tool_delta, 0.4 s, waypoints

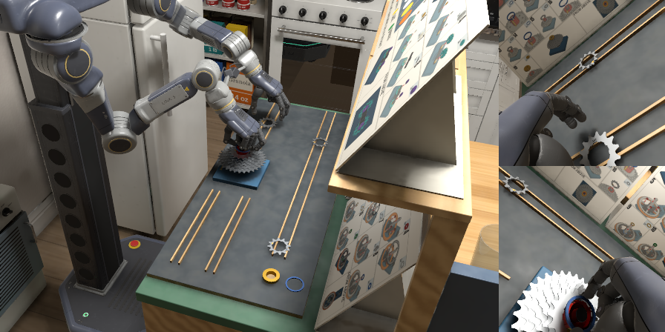R 2 806 1134, -8 100 3, 95 9 -30, 22, tips 17 21 107, 17 72 107, 6 45 65, -10 42 57, -21 41 52. L 81 842 1387, 1 100 -1, -95 2 30, 75, tips 15 -2 124, 24 -92 125, 6 -92 125, -10 -40 66, -21 -39 59. Base. Camera 899, 2 61 80, 100 -3 0

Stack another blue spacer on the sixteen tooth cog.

R500498501498500500485t500504499i501495499m500500500r500499500l501499501 L500500500t500500500i500501500m500500500r500500499l499500500 B500500500
